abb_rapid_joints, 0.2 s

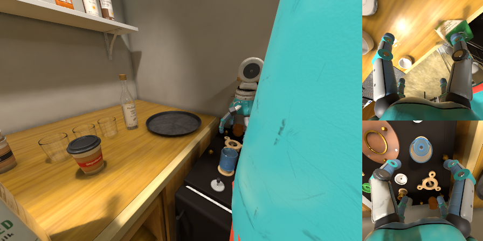R joints -44 58 30 130 63 -92 65, 157 -536 170, 0 -5 -100, 55 -83 4, 106, tips 0 -60 123, 59 0 123, 0 59 123, -59 0 123. L joints 91 38 -66 86 -83 98 -23, 478 103 382, 0 0 -100, 0 -100 0, 126, tips 0 73 123, 73 0 123, 0 -73 123, -73 0 123. Torso joints 621. Base. Head -58 25. Camera 125 -78 398, 48 -77 -42, -85 -53 0
T_ROB_R: MoveAbsJ [-44.0,58.2,30.3,130.1,63.4,-92.3,64.8], vmax, fine, tool0;
T_ROB_R: g_MoveTo 106.1;
T_ROB_R: Set_thumb [0.0,-60.2,123.3];
T_ROB_R: Set_index [59.3,0.0,123.4];
T_ROB_R: Set_middle [0.0,59.3,123.4];
T_ROB_R: Set_ring [-59.3,0.0,123.4];
T_ROB_L: MoveAbsJ [91.3,38.3,-66.4,86.1,-83.2,98.4,-22.8], vmax, fine, tool0;
T_ROB_L: g_MoveTo 126.1;
T_ROB_L: Set_thumb [0.0,72.7,123.1];
T_ROB_L: Set_index [72.8,0.0,123.1];
T_ROB_L: Set_middle [0.0,-72.8,123.1];
T_ROB_L: Set_ring [-72.8,0.0,123.1];
Set_torso [620.5];
Set_base [0.0,0.0,0.0];
Set_head [-57.9,25.0];

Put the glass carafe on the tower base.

T_ROB_R: MoveAbsJ [-45.5,55.2,30.3,130.1,58.1,-91.8,71.2], vmax, fine, tool0;
T_ROB_R: g_MoveTo 98.1;
T_ROB_R: Set_thumb [0.0,-61.2,123.3];
T_ROB_R: Set_index [57.3,0.0,123.4];
T_ROB_R: Set_middle [0.0,57.3,123.4];
T_ROB_R: Set_ring [-57.3,0.0,123.4];
T_ROB_L: MoveAbsJ [91.3,38.3,-66.4,86.2,-83.2,98.4,-22.7], vmax, fine, tool0;
